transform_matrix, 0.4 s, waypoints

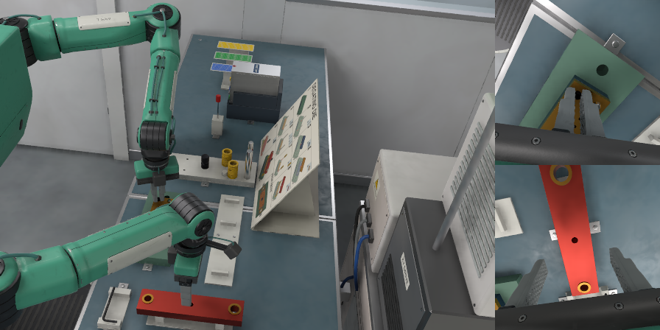R 643 -269 135, 0 -1 -100, 0 -100 1, 78. L 495 65 66, 1 1 -100, 92 40 1, 8. Base. Camera 766 -979 1070, -2 77 -63, 99 9 7
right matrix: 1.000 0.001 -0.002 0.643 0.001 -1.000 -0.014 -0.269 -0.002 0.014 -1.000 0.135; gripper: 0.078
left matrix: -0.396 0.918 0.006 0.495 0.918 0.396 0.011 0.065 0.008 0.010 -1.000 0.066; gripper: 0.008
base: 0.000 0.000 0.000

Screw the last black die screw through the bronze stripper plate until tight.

right matrix: 1.000 0.001 -0.002 0.643 0.001 -1.000 -0.015 -0.269 -0.002 0.015 -1.000 0.135
left matrix: -0.396 0.918 0.005 0.495 0.918 0.396 0.012 0.065 0.009 0.010 -1.000 0.066; gripper: 0.022
